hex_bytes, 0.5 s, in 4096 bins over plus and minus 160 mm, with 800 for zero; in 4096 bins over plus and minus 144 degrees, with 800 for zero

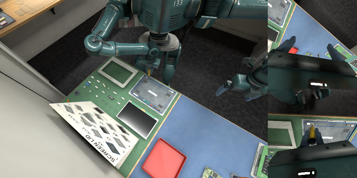R 77 702 512, 0 100 -1, 93 0 -36, 19. L 412 510 231, 0 100 0, 97 0 -23, 110. Base. Camera 802, -4 88 47, 100 4 0

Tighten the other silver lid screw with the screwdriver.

7FF7F2800802805998FFF800800800800800800000800800800
